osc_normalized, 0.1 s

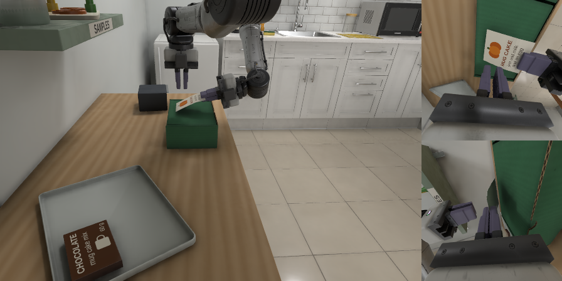R 94 16 126, 93 30 -24, -22 -7 -97, 0. L 156 56 172, 0 0 -100, -96 -29 0, 9. Base. Camera -95 818 402, 18 -87 -47, -98 -22 3

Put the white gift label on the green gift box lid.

[-0.003, 0.003, 0.001, 0.000, 0.000, 0.000, 1.00, 0.000, 0.000, 0.000, 0.000, 0.000, 0.000, 0.80, 0.000, 0.000, 0.000]
